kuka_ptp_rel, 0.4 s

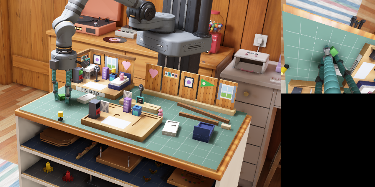R joints -8 6 53 94 -10 38 1, 622 38 26, 0 0 -100, -14 -99 0, 47. Torso joints 837. Base. Camera 1374 1336 681, -62 -68 -38, -76 65 7

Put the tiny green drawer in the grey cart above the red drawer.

PTP_REL {A1 0.03, A2 -0.01, A3 0.33, A4 -0.17, A5 0.05, A6 -0.19, A7 0.03}
GRIP(28.1)
